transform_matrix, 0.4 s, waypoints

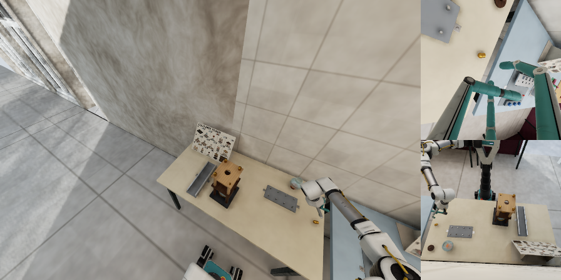R 664 -397 202, 21 -50 -84, -12 -86 49, 58, tips 0 53 154, 23 13 200, -23 13 200. Base. Camera 60 32 1147, 60 36 -71, 50 -87 -1
matrix: 0.969 -0.123 0.213 0.664 0.002 -0.863 -0.505 -0.397 0.246 0.490 -0.836 0.202; gripper: 0.058; thumb: 0.000 0.053 0.154; index: 0.023 0.013 0.200; middle: -0.023 0.013 0.200
base: 0.000 0.000 0.000

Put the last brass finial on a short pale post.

matrix: 0.969 0.113 0.220 0.683 0.229 -0.750 -0.621 -0.467 0.094 0.652 -0.752 0.120; thumb: 0.000 0.053 0.155; index: 0.023 0.013 0.199; middle: -0.023 0.014 0.200
